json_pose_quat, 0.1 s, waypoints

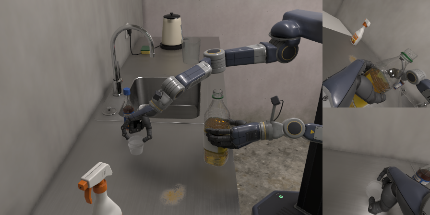R 795 -318 55, 41 28 -87, 57 -82 1, 35, tips 17 13 114, 15 80 115, 6 45 63, -10 43 56, -22 42 50. L 605 -91 141, 13 -98 -18, -99 -14 1, 74, tips 15 -4 124, 21 -93 125, 3 -93 125, -13 -92 122, -28 -89 109. Camera 1326 551 729, -53 -70 -47, -79 62 -4
{"right": {"position": [0.795, -0.318, 0.055], "rotation": [0.074, -0.921, -0.292, -0.248], "gripper": 0.035, "thumb": [0.017, 0.013, 0.114], "index": [0.015, 0.080, 0.115], "middle": [0.006, 0.045, 0.063], "ring": [-0.010, 0.043, 0.056], "little": [-0.022, 0.042, 0.050]}, "left": {"position": [0.605, -0.091, 0.141], "rotation": [0.424, 0.579, -0.502, 0.482], "gripper": 0.074, "thumb": [0.015, -0.004, 0.124], "index": [0.021, -0.093, 0.125], "middle": [0.003, -0.093, 0.125], "ring": [-0.013, -0.092, 0.122], "little": [-0.028, -0.089, 0.109]}}

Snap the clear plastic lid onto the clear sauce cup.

{"right": {"position": [0.795, -0.318, 0.056], "rotation": [0.079, -0.920, -0.295, -0.247], "gripper": 0.020, "thumb": [0.017, 0.019, 0.113], "index": [0.016, 0.074, 0.113]}, "left": {"position": [0.605, -0.091, 0.138], "rotation": [0.424, 0.579, -0.503, 0.482], "gripper": 0.059, "thumb": [0.019, -0.047, 0.117], "index": [0.020, -0.066, 0.124], "middle": [0.004, -0.079, 0.124], "ring": [-0.012, -0.086, 0.122], "little": [-0.028, -0.088, 0.109]}}
